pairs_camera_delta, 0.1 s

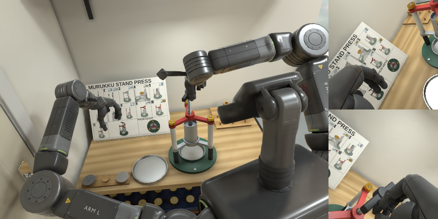R 100 -46 822, 12 72 68, 2 -69 72, 0, tips 16 42 123, 24 50 126, 6 49 124, -10 40 60, -21 40 54. L -207 49 881, 11 81 58, -47 55 -69, 59, tips 15 -10 124, 24 -84 125, 7 -84 125, -10 -41 66, -21 -39 60. Base. Camera 794, -11 -81 -58

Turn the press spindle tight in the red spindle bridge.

R: position x=-42 y=-2 z=+12 rotation rx=-0.2 ry=+0.0 rz=+0.0 thumb thumb_x=-1 thumb_y=+1 thumb_z=-1 index index_x=+0 index_y=-2 index_z=-1 middle middle_x=+0 middle_y=+0 middle_z=+0 ring ring_x=+0 ring_y=+1 ring_z=-1 little little_x=+0 little_y=+1 little_z=-1 | L: position x=+0 y=+0 z=+0 rotation rx=+0.1 ry=+0.0 rz=+0.0 grip=-1 thumb thumb_x=+0 thumb_y=+0 thumb_z=+0 index index_x=+0 index_y=+0 index_z=+0 middle middle_x=+0 middle_y=+0 middle_z=+0 ring ring_x=+0 ring_y=+0 ring_z=+0 little little_x=+0 little_y=+0 little_z=+0 | base forward=+0 left=+0 turn_left=+0.0
